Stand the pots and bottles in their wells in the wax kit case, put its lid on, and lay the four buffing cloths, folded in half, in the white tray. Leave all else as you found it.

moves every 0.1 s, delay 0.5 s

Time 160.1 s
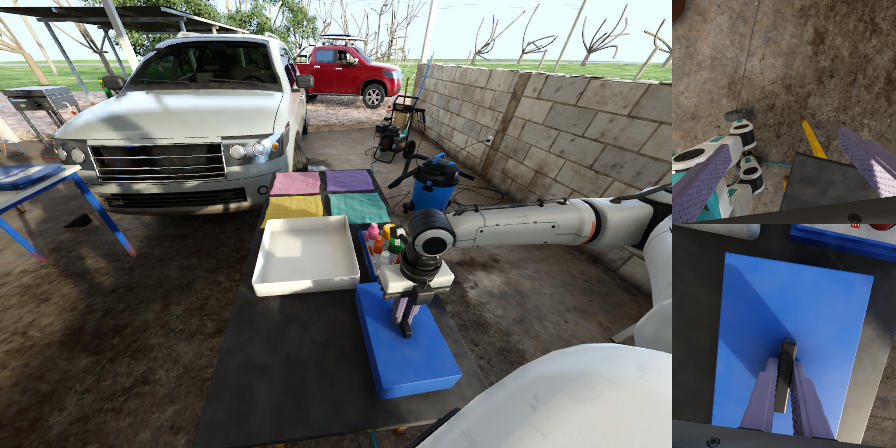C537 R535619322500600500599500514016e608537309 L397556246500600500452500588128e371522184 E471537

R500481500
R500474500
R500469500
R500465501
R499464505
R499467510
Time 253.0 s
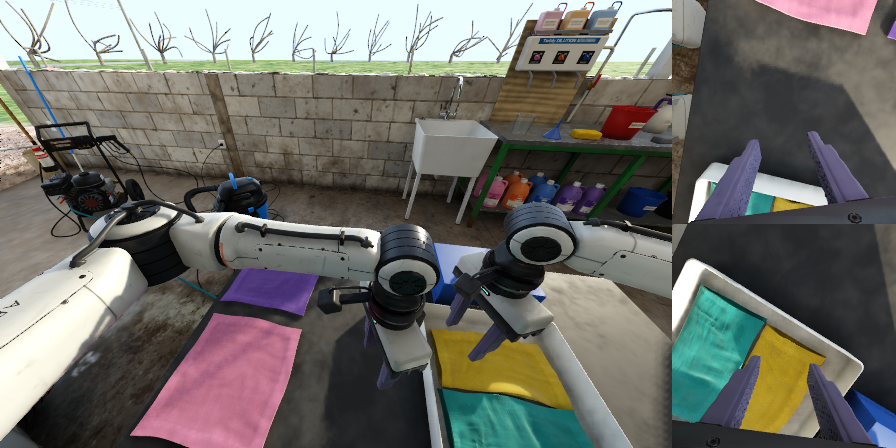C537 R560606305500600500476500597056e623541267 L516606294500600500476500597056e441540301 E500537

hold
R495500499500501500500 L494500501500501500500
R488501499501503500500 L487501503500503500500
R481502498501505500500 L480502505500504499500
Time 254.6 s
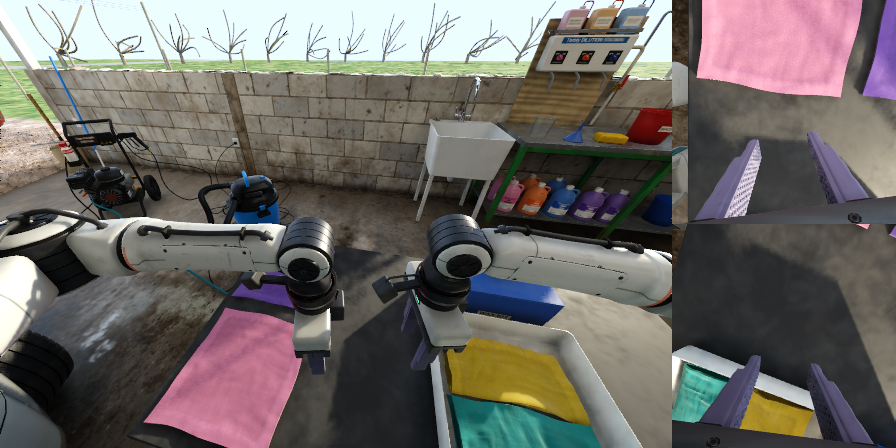C537 R530609302501600500499500600056e601547288 L485609301500600500499500600056e407541296 E500537

R461507498500504500500 L461507504500504500500
R460507499500504500500 L461507505500504501500
R459507499501504501500 L461507505500504501500
R460507498501505501500 L461507505500504500500
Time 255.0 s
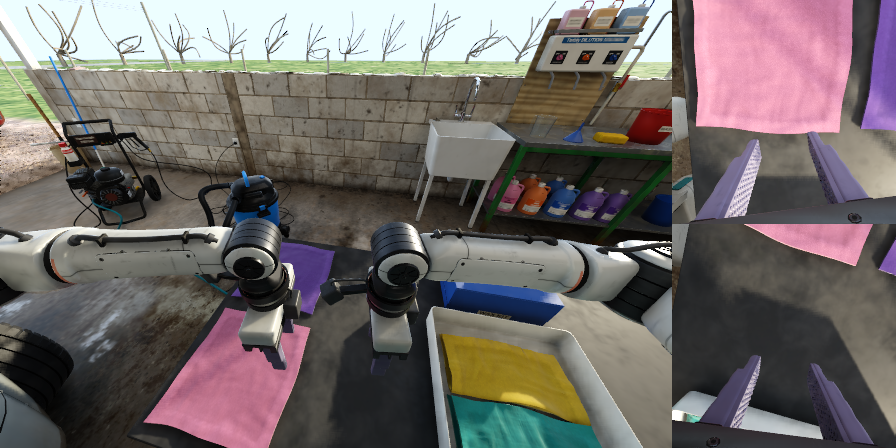C537 R513612300501600500507500600056e585550296 L468612304500600500506500600056e392541287 E500537

R460507498500505501500 L461507505500504500500e479495474
R460508498500504501500 L461508505500504500500
R462510498500503501500 L462510505500504501500
R465516498500503500500 L466516504500504501500
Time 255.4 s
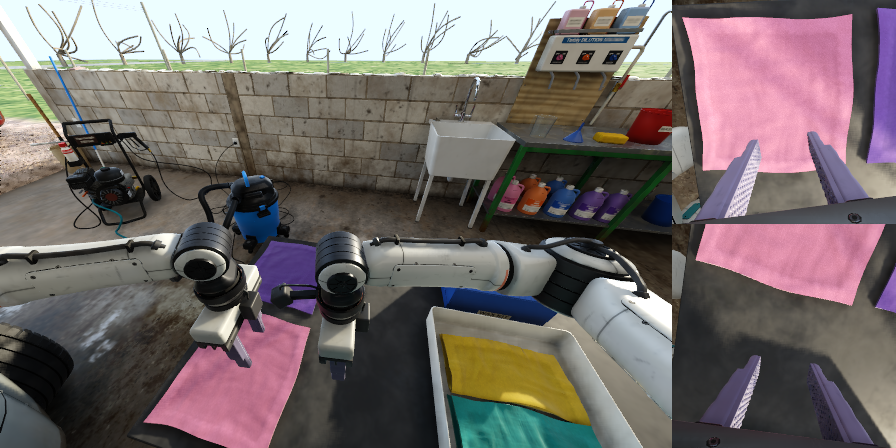C537 R495615300501600500513500599056e567553300 L451615306500600500513500599056e380541276 E500537

R469522499501503500500 L471522503500503500500
R479525499501502501500 L480525502500502500500
R488524500e490508495 L488525501
R495521500500501501500 L495520501
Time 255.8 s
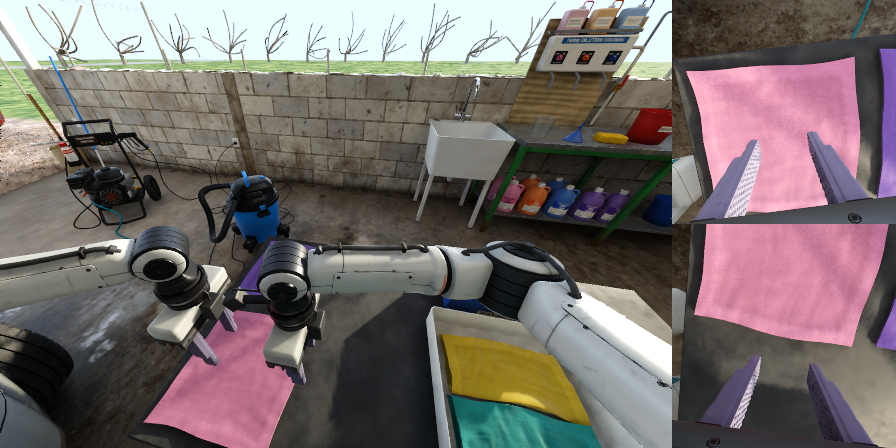C537 R475619299500600499520500598056e550555299 L431619308500600500520500598056e371540264 E500537

R498515500 L498515500
R499508500 L500508500
L500503500
R500500500
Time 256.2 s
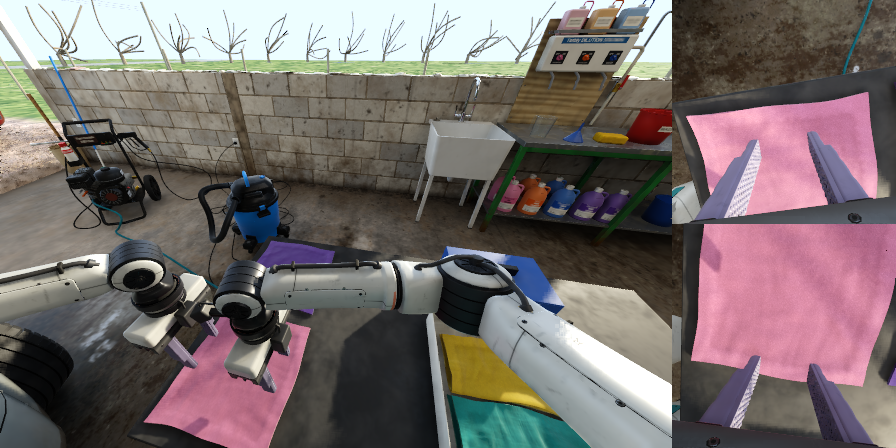C537 R466628298501600500523500597056e540559296 L422628309500600499523500597056e369543260 E500537

hold
R501501500
R501504500 L501504500
R500506500 L501508500
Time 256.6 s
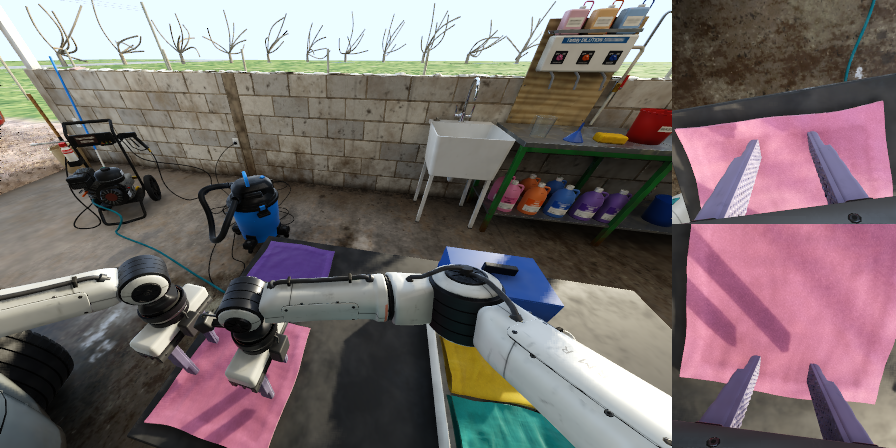C537 R465634298500600500524500597056e540561296 L421634309500600500523500597056e369544260 E500537

R500505500 L500509499
R500503499 L500508500
L500506500
hold
R500502501 L500504500
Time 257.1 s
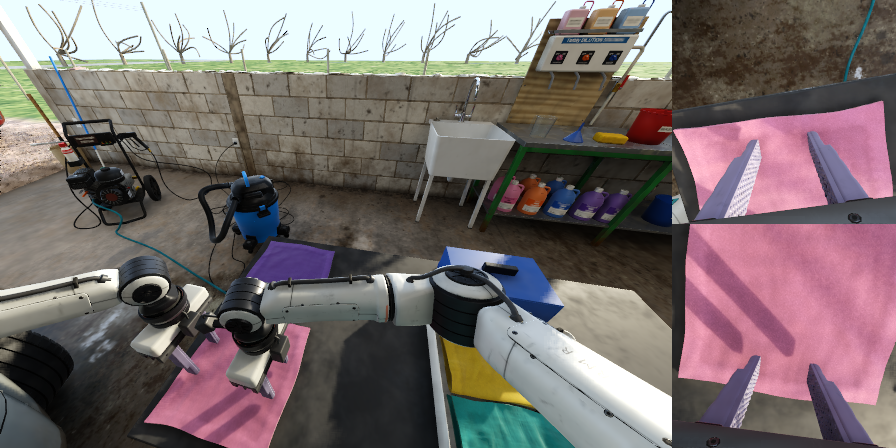C537 R465635298500600500524500597056e540562295 L421635309500600500523500597056e369545260 E500537

L500503500
hold
R499501500 L500502500
R500502501
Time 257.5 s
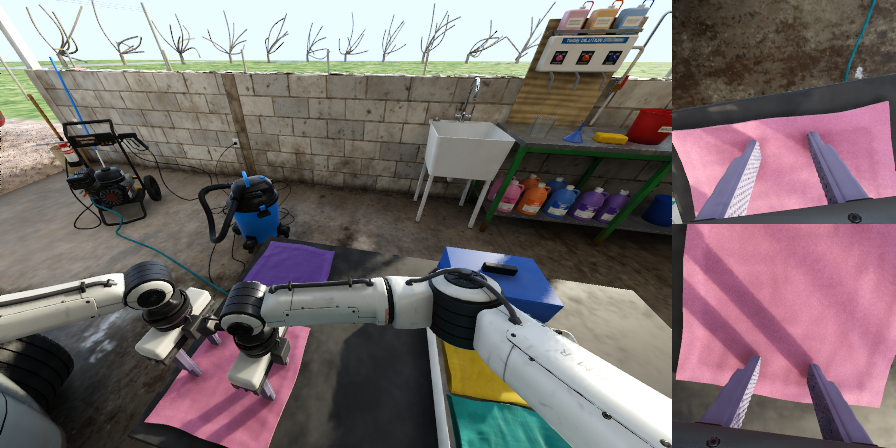C537 R465636298500600500524500597056e540562295 L421637309500600500523500597056e369545261 E500537

hold
L500503500
R500502500500500500490 L500503500500500500490
R500502500500500500490 L500503500500500500490
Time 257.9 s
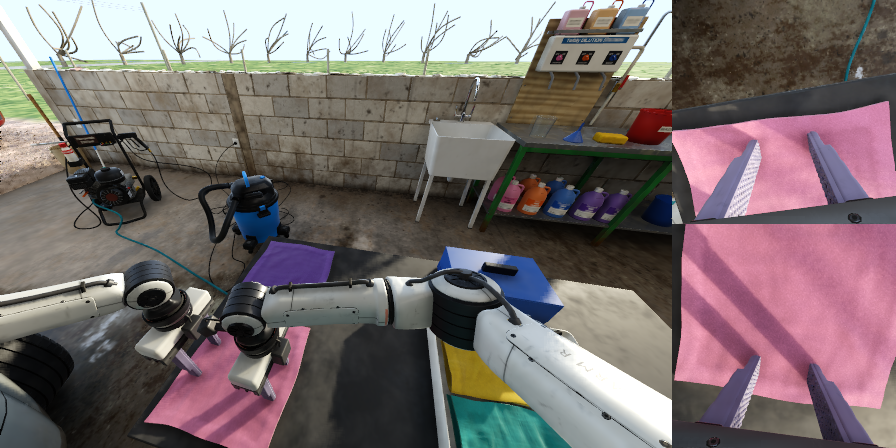C537 R465636298500600500524500597056e540562295 L421637309500600500523500597056e369545261 E500537

R500502501500500500490 L500503500500500500490
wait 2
R500502500
R500502500500500500493 L499502500500500500493
hold
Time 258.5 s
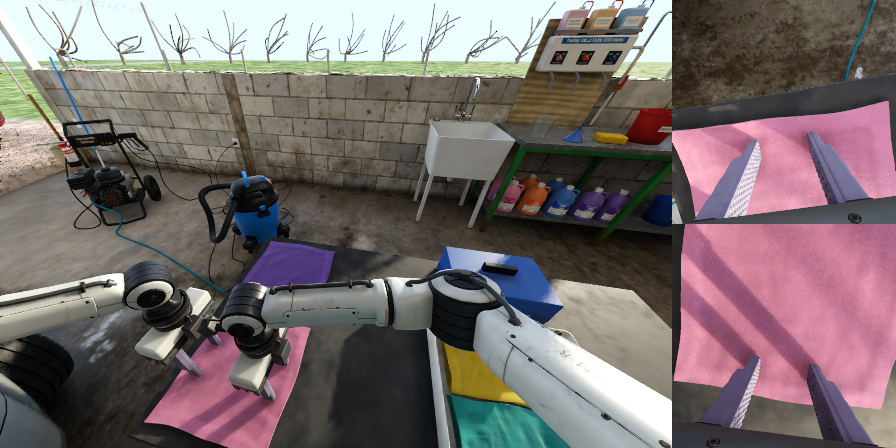C537 R465637298500600500524500597052e540563295 L421637309500600500523500597054e369545261 E500537

L499503500
R500503500
R500502500500500500492 L499503500500500500490
R500502500 L499503500500500500490
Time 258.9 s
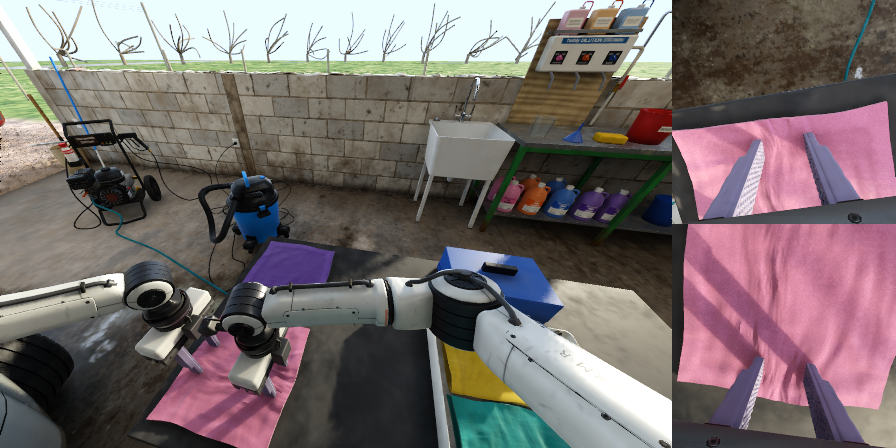C537 R465637298500600500524500597047e540563295 L421637309500600500523500597042e369545261 E500537

R500503500500500499492 L500503499499500500494
hold
R500503500500500500492 L500503500500500500490
L500502500500500500490
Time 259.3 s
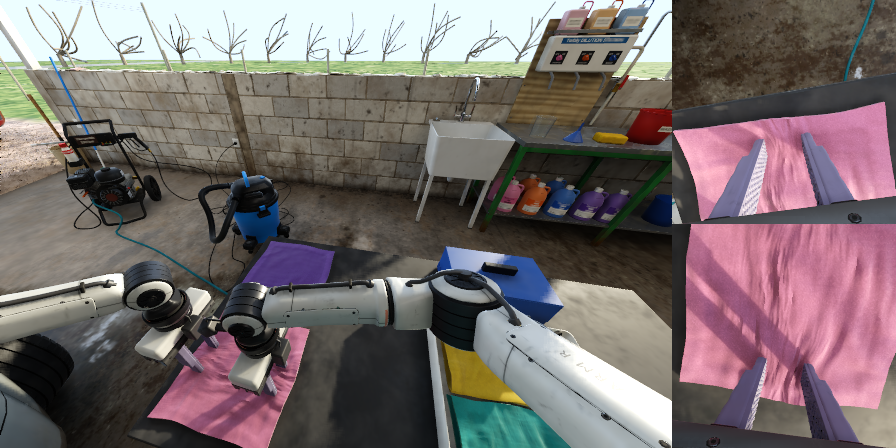C537 R465637298500600500524500597034e540563295 L421637309500600500523500597033e369545260 E500537

R501502500500500500492 L499503500500500500493
L499503500
R501503500
hold
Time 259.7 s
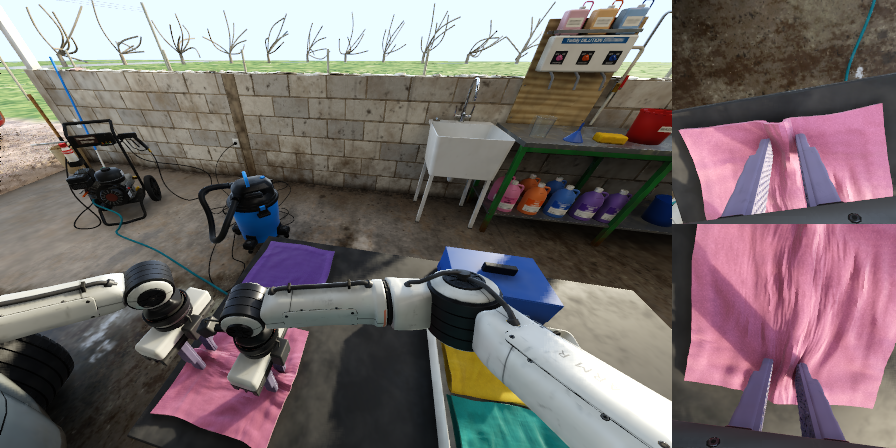C537 R465637298500600500524500597020e540563295 L421637309500600500524500597019e369545261 E500537

R501503500499500499494 L499503500500500500493
L499502500500500500493
L499503499
R500503500500500500500
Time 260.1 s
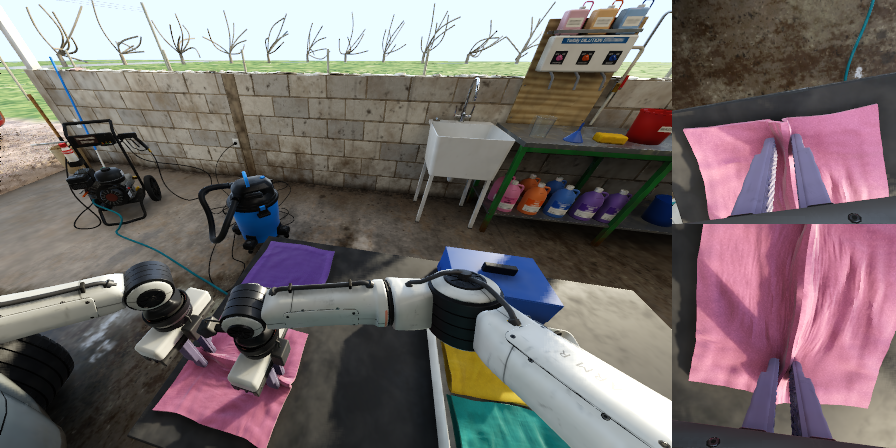C537 R465637298500600500524500597013e540563295 L421637309500600500524500597014e369545260 E500537

hold
L499503499499500500500
hold
hold
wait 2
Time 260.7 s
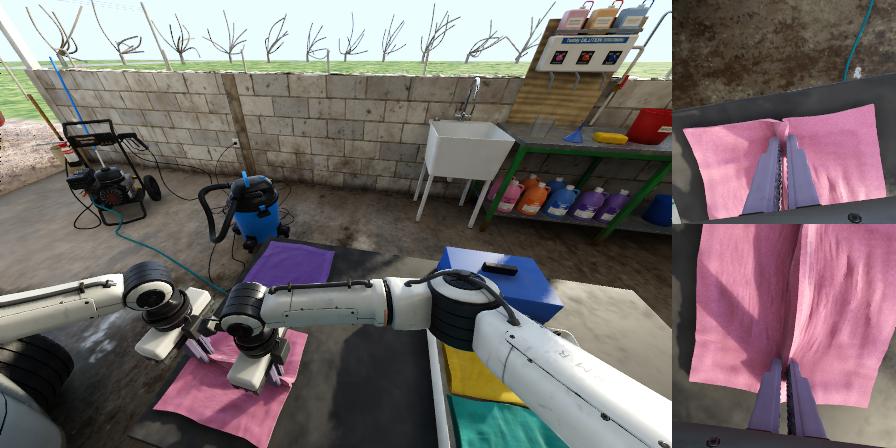C537 R465637298500600500524500597007e539563295 L421637309500600501524499597007e369545260 E500537

hold
L499504499
hold
L499503499
hold
hold
hold
R500504500
hold
R500503500
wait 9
L499504499
hold
L499503499
hold
hold
hold
hold
hold
hold
hold
hold
L499504499
hold
L499503499
R500504500
hold
R500503500
hold
hold
hold
hold
L499504499
hold
L499503499
hold
hold
hold
hold
hold
R500500500 L499500499
R500495500 L499495499500501500500
R500488500500501500500 L499489499
R500482500 L500482499
R501478500 L500477500
R501475500 L500474501
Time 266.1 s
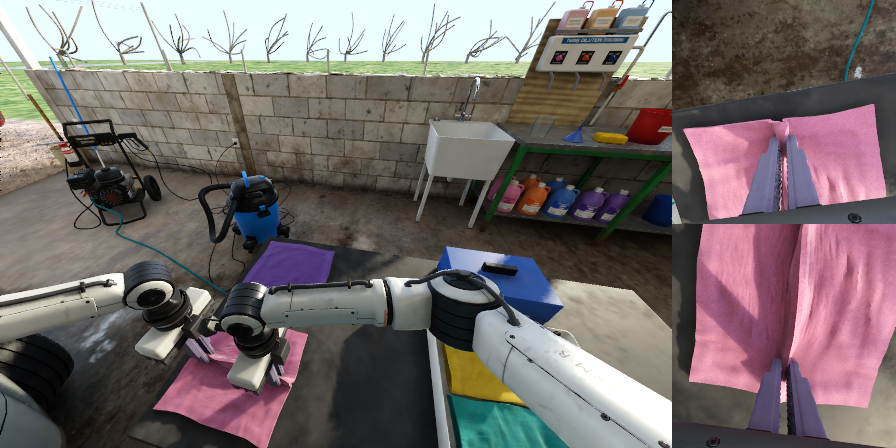C537 R465636298500600500524500597007e540563295 L421636309500600500524500597006e369545260 E500537

R500473499 L500474500
R500473499 L500474500
R500473500 L500474500
R500474500 L500473500
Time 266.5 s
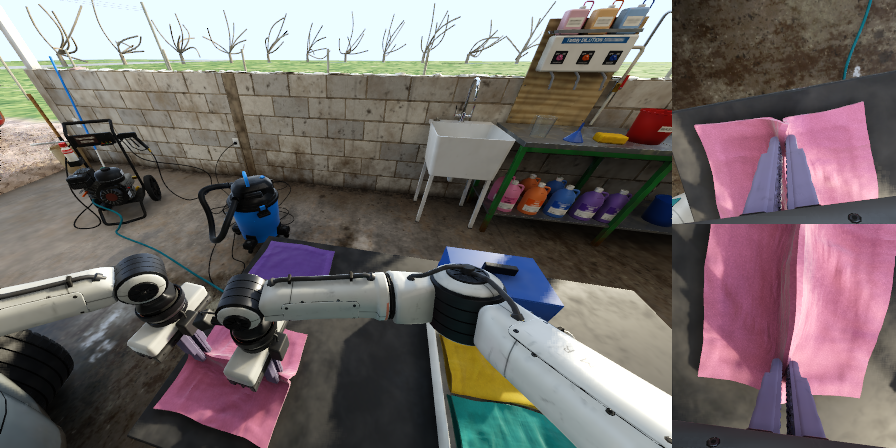C537 R465629298500600500525500597006e540560296 L421629309500600500524499597006e368543259 E500537

R501475500 L501474500
R502474501 L502475501
R505475501 L505476501
R508477501e505486504 L508476501
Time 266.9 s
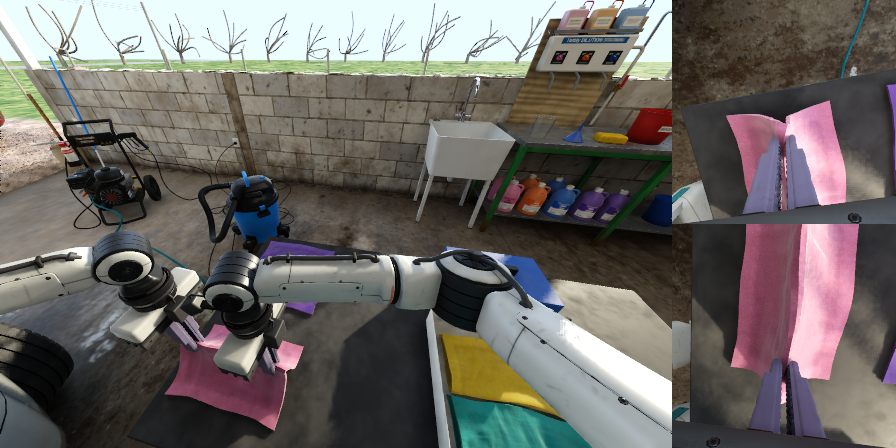C537 R465617298500600500525500597006e540554298 L421617309500600501524499597006e367540257 E500537

R512478502e511479506 L512477502
R514479503e514476506 L514479503e507491513
R516479503e513483504 L515480503
R516480503e513488503 L516480503
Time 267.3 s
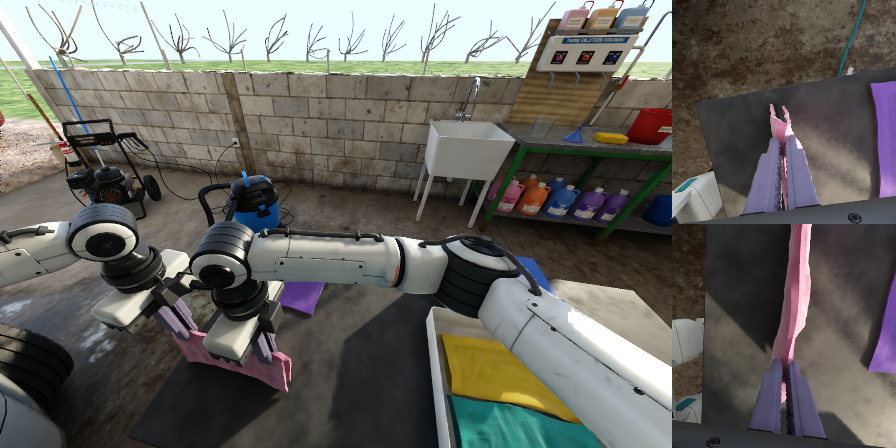C537 R466606298500600500525500597006e541549299 L422606309500600500524500597006e367537258 E500537

R515483503e514483503 L515483503
R513485502e512479503 L512485503
R509488502e509486502 L509488502
R506492501e505493500 L506492501
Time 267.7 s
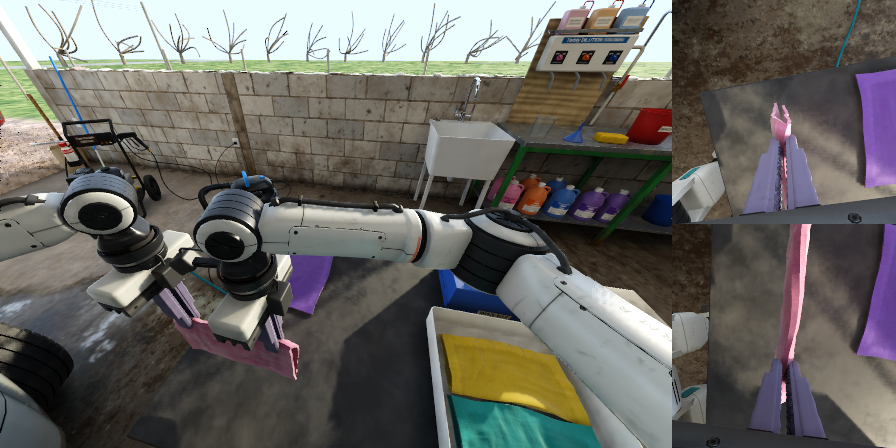C537 R472596299500600500525500597006e546541301 L428596310500600500524500597006e370533263 E500537

L503497500
R501499500
hold
L500500500
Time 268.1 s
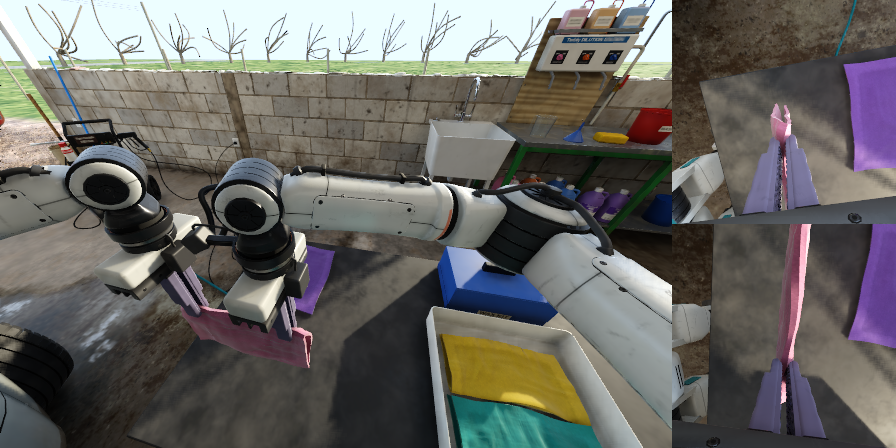C537 R477590300500600500525500597006e552534302 L434589311500600500524500597006e373531268 E500537

hold
hold
hold
hold
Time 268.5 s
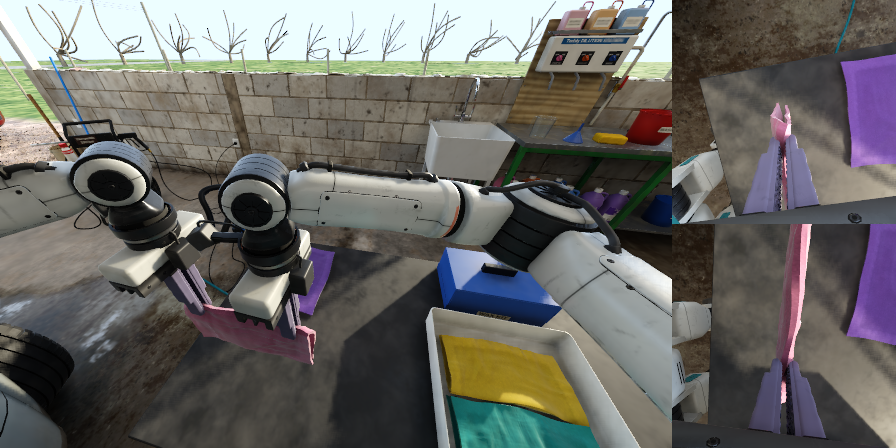C537 R478589300500600500525500597006e553534302 L435589311500600500524500597006e373531268 E500537

hold
hold
B500500493
B500500480
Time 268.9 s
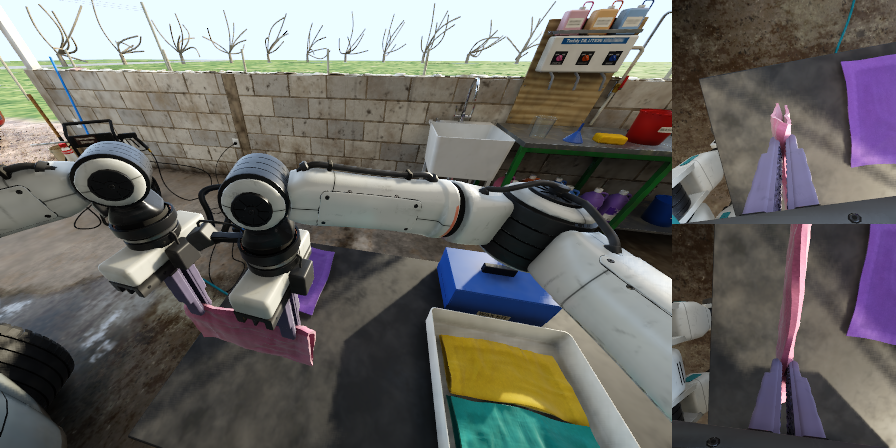C537 R478589301500600500525500597006e552534302 L435589311500600500524500597006e373531268 E500537

B500500465
R502500500 L501500501 B500500452
L501500501 B500500441
R501500500 L501500500500501500500 B500500433
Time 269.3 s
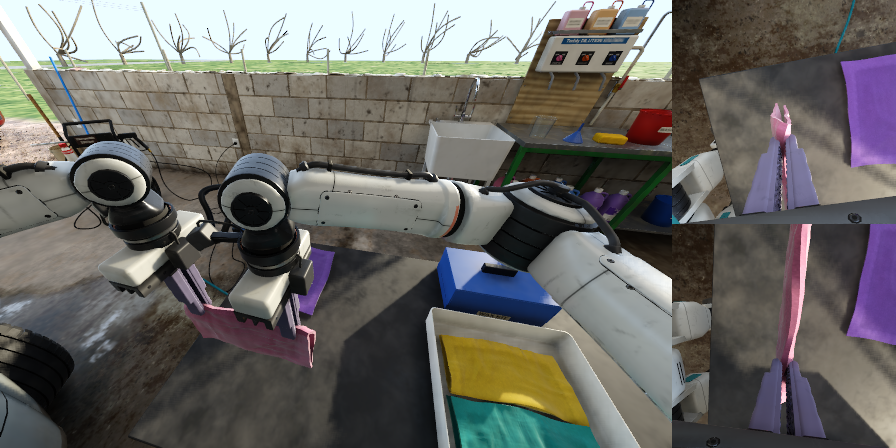C537 R478589301500600500525500597006e553534303 L435589311500600500524500597006e374531268 E500537

L501500500500501500490 B500500430
B500500432
R500500500 B500500437
B500500446
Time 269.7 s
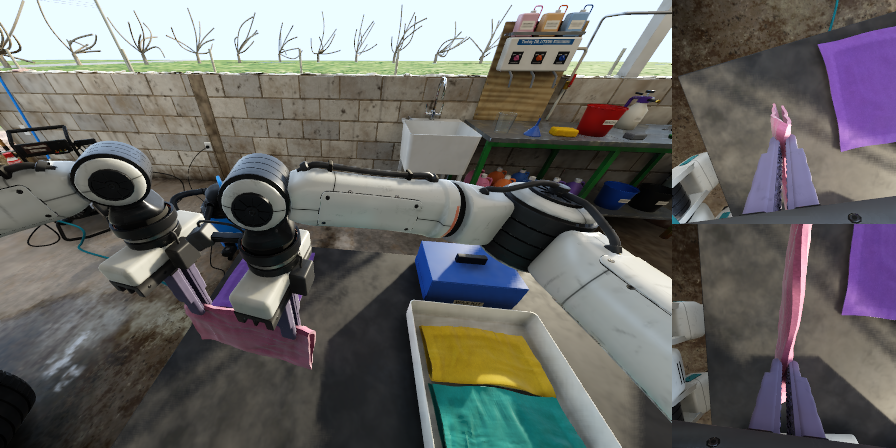C537 R479589300500600500525500597006e553534302 L435589311500600500524500597006e374531269 E500537

B500500458
L499500499500500500500 B500500473
R499500500 B500500488
L498500499
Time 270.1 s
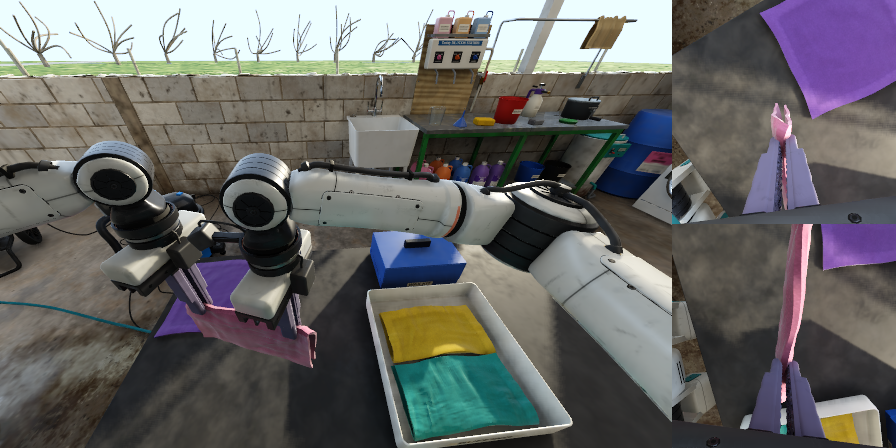C537 R479589300500600500525500597006e553534302 L435589311500600500525500597004e374531269 E500537

R499500499
hold
R500500500
hold
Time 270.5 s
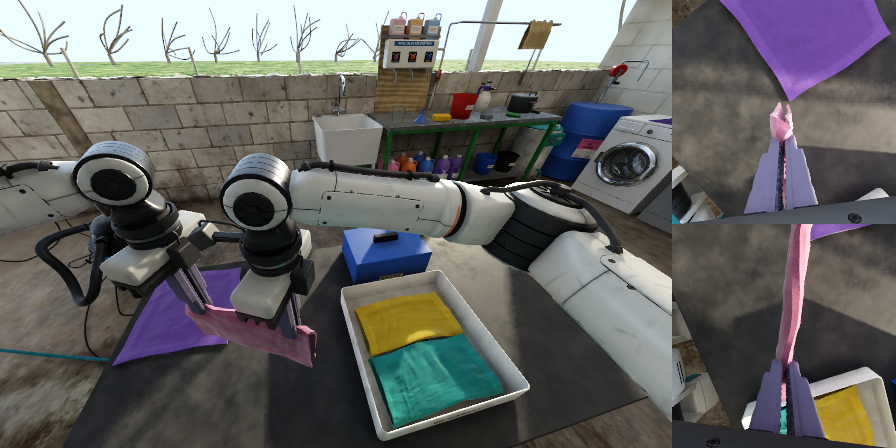C537 R478589301500600500525500597006e553534302 L435589311500600500525500597004e373531269 E500537

hold
hold
hold
hold
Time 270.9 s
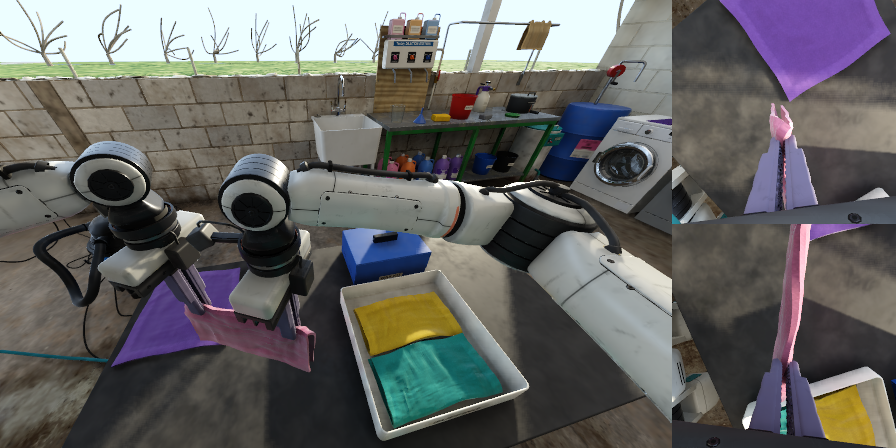C537 R478589300500600500525500597006e552534302 L435589311500600500525500597004e373531268 E500537

hold
hold
hold
hold
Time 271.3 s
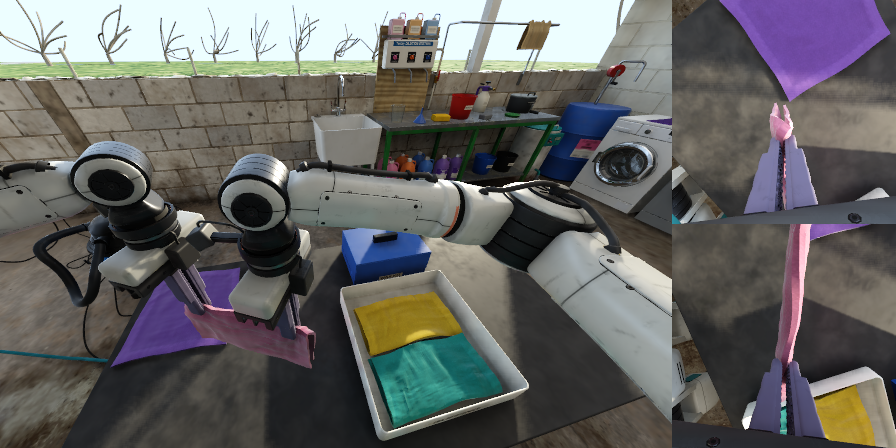C537 R478589300500600500525500597006e552534302 L435589311500600500525500597004e373531268 E500537

hold
hold
hold
hold
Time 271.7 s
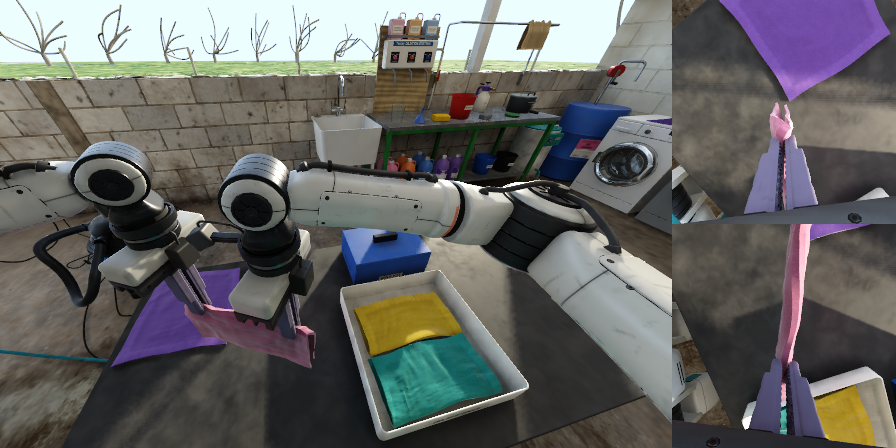C537 R478589300500600500525500597006e552534302 L435589311500600500525500597004e373531268 E500537

hold
hold
hold
hold
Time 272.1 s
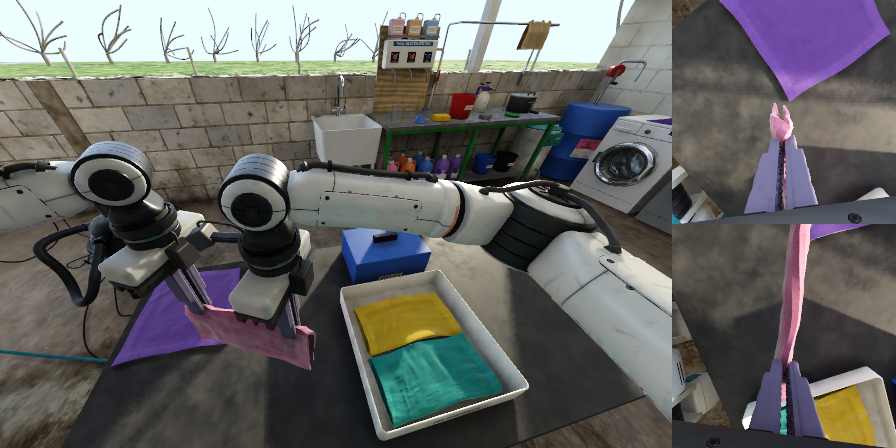C537 R478589300500600500525500597006e552534302 L435589311500600500525500597004e373531268 E500537

hold
R505500502500499500500 L504500501500499500500
R510500505500497500500 L509500502500497500500
R516500508501496500500 L515500504501496500500
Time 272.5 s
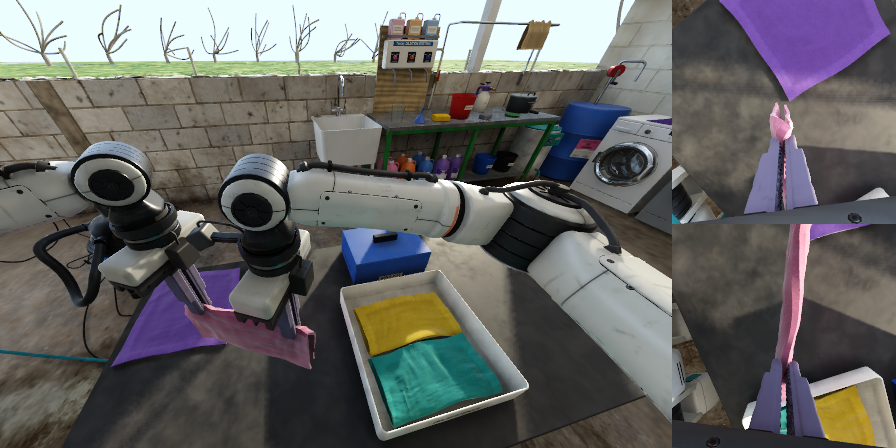C537 R478589300500600500525500597006e552534302 L435589311500600500525500597004e373531268 E500537

R521500511501496500500 L520500505501496500500
R526500514501495500500 L524500505501495500500
R530500516501494499500 L528500506501494500500
R531500516501494499500 L530499507501494500500
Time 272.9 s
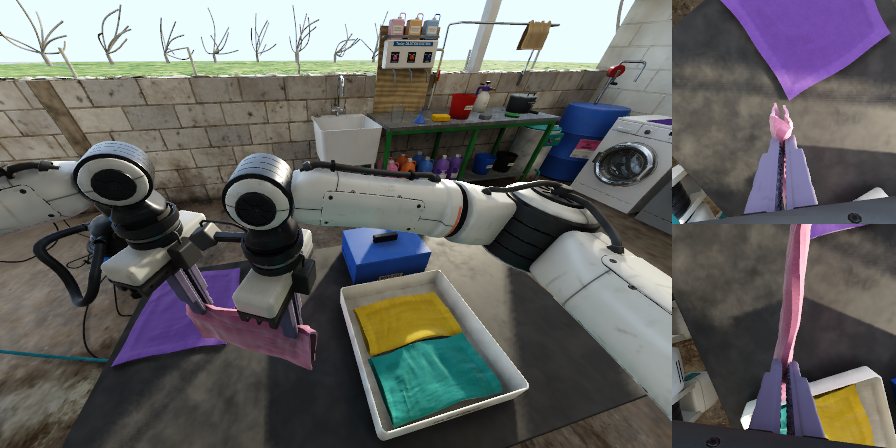C537 R480589302500600500523500597006e555534303 L436589312500600500523500597004e375531270 E500537

R531500516501494499500 L530499507501494500500
R531500516501494499500 L529500507502494499500
R531500516501494500500 L529500507502494499500e522496517
R531500516501494500500 L530500507501494499500e524494517
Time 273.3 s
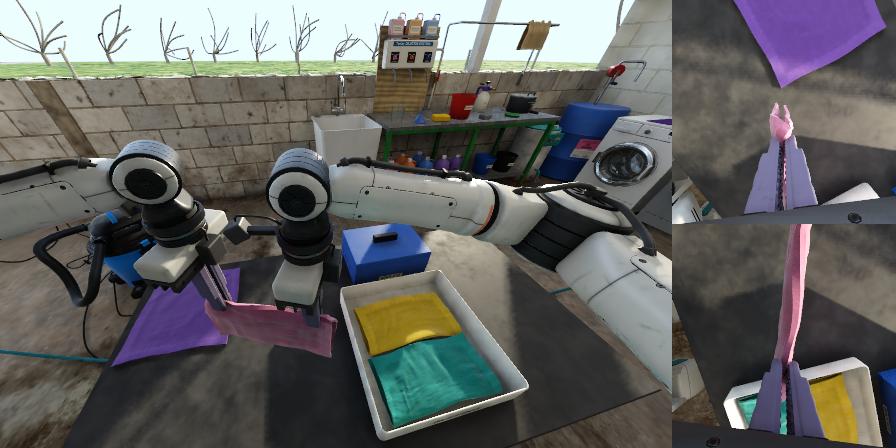C537 R491589307500600502515498599006e565535302 L447589314500600501515499599004e381531278 E500537

R531500516501494499500 L531500507501494500500
R530500517501494499500 L530500507502493500500
R530499517501494500500 L530500507502494500500
R530500517502495500500e523497490 L530500509502495500500
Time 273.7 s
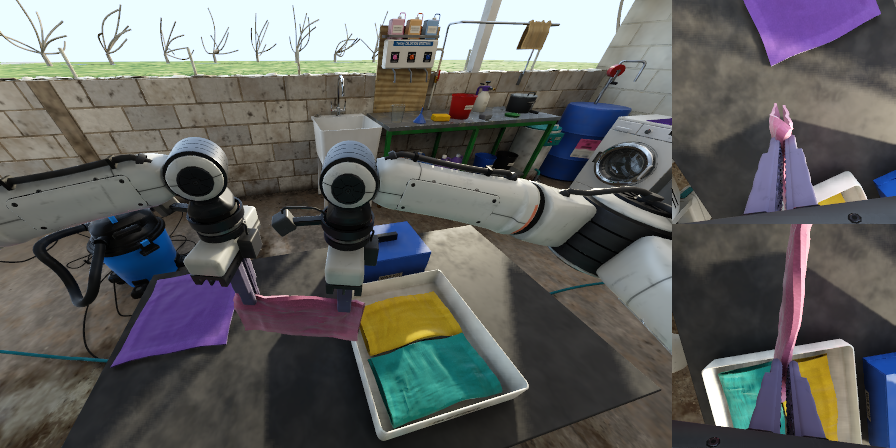C537 R505589314500600503506497600006e578535300 L460589317500600503506497600004e391530286 E500537

R530500517503495500500 L530500510503495500500
R529500518503496500500 L530500511503495500500
R529501518503496500500 L530500511503496500500
R530501518504496500500 L530501512504496500500
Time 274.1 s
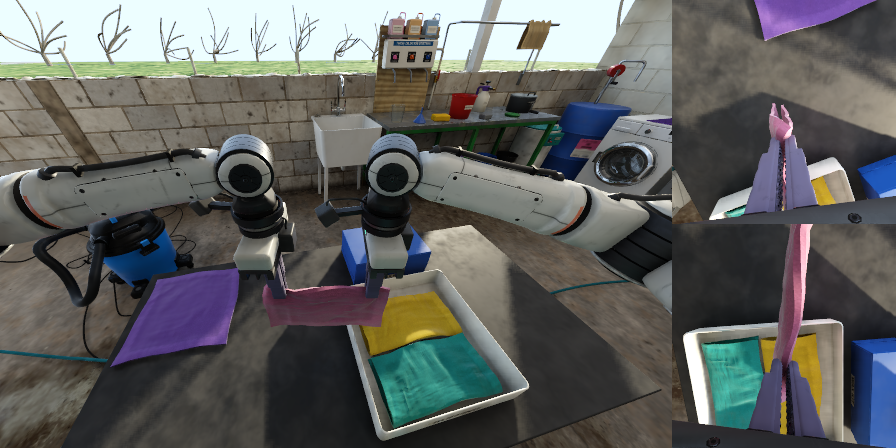C537 R518589322500600505497495600006e589536296 L473589320500600505497495600004e403528294 E500537

R530500517504496500500 L530501512504496499500
R530500517503496500500 L531500512504496500500
R530501518503496500500 L531500511503496500500e531494504
R530501518503496500500 L530501512503496500500e533494503
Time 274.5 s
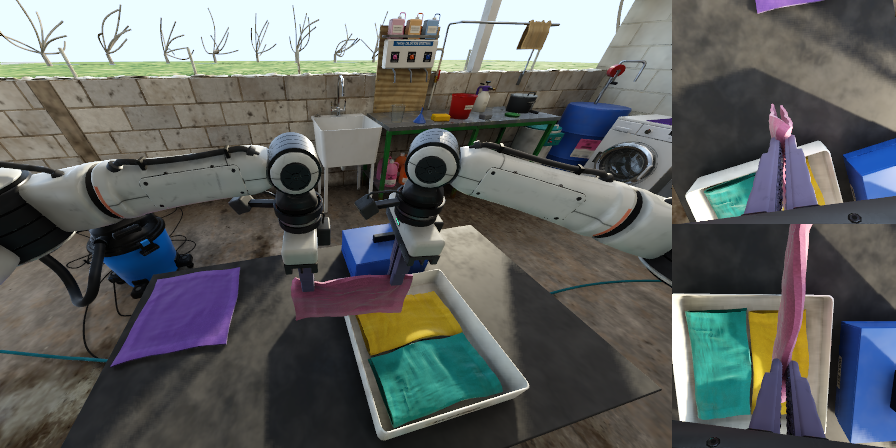C537 R531589330499600509490491599006e598535291 L487589325498600508490491599004e416528299 E500537

R529501518504497500500 L529501513504496500500e533499502
R527503520504497501500 L529503515505497500500e531501500
R525506521505497501500 L527506517505498501500
R522511522505498501500 L522510519506498501500
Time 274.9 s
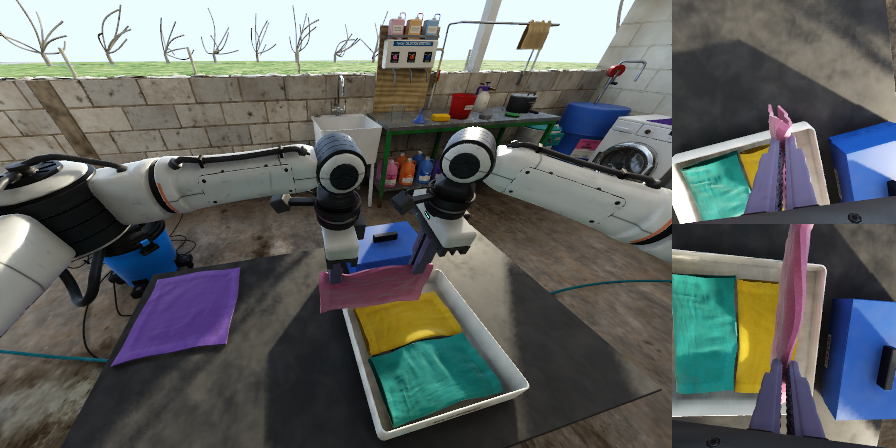C537 R545590337498599513484486598006e606536286 L500590330498599513484487598004e430527301 E500537

R517514520505499501500 L517515518506499501500
R509518515504500500500 L509519514
R503520510503500500500 L503520509502500500500
R500518506 L500518505502500499500
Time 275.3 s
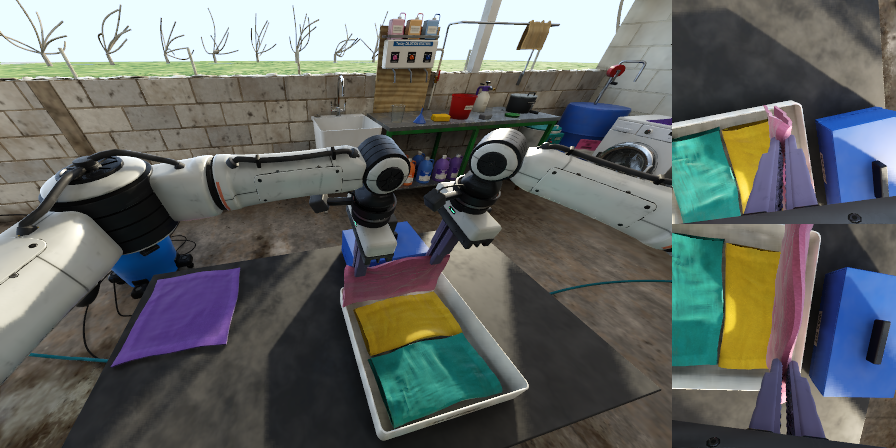C537 R557591346496598519479480596006e612537281 L513591337495598519480481596004e444526302 E500537

R499513503501500500500 L499513503
R499507501 L499507502
hold
hold
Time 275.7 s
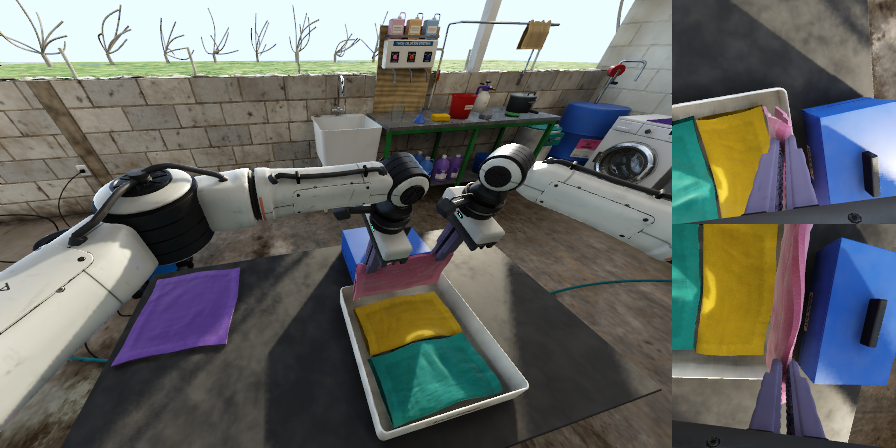C537 R561599353494597524478475594006e613541279 L518599343494597524479475595004e451531301 E500537

hold
L500500500501499501500
hold
L500500500500500500500
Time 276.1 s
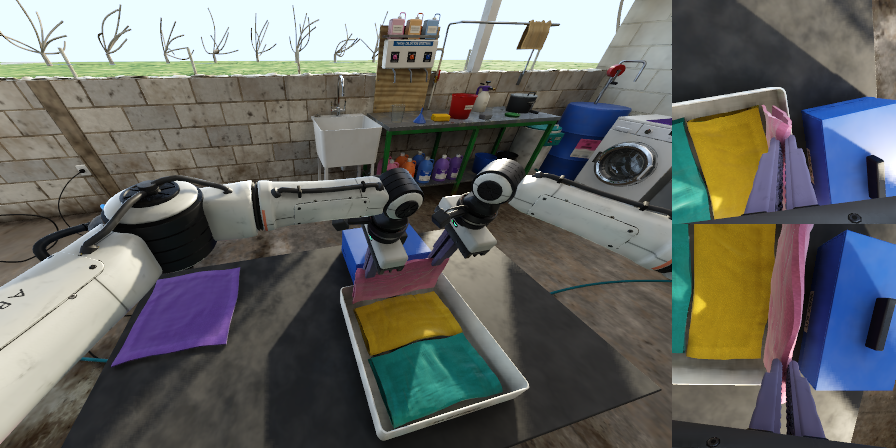C537 R561602354494597525478474594006e613542279 L517602344495597525479474594004e450533301 E500537

hold
hold
R500502500 L500502499
R500504499 L500504499
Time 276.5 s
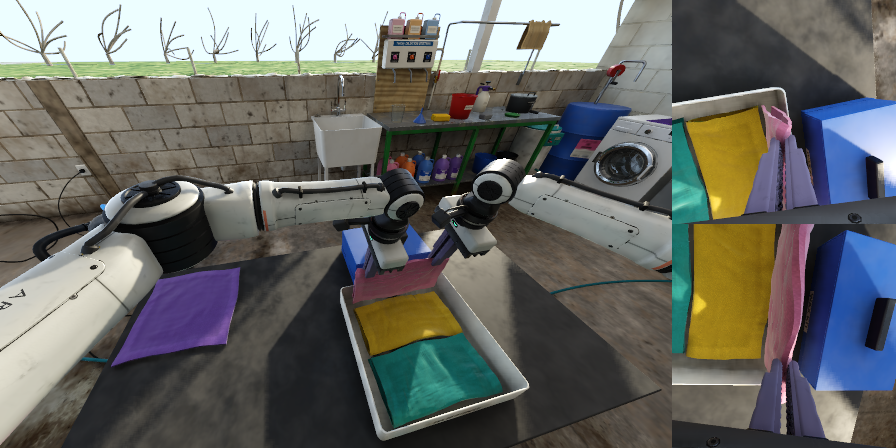C537 R561602354494597525478474594006e613542279 L517602344494596526478474594004e451533301 E500537

R501507498 L500506498
R501508496e503499497 L501508496
R502509493 L502509493
R503509490 L502509490
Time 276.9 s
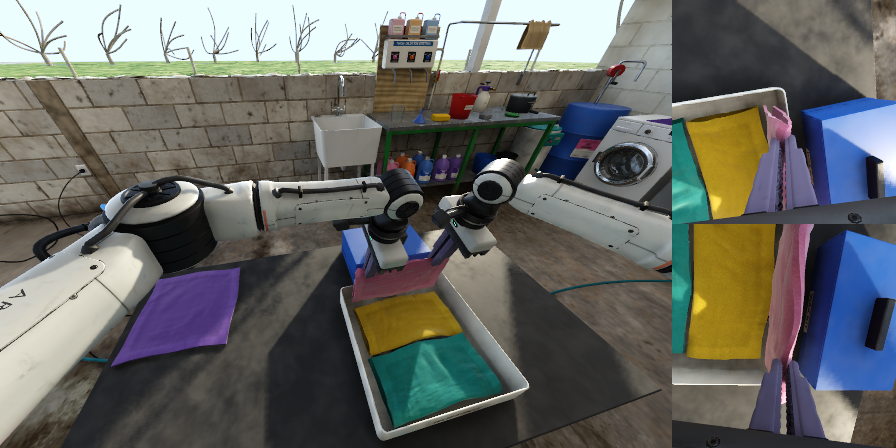C537 R561602354494597525478474594006e613543279 L517603344494597525478474594004e451533301 E500537

R502509488 L503509488
R502509488501500501500 L502508489501500500500
R503509489 L502509489502500501500
R503510489502500500500 L503510489
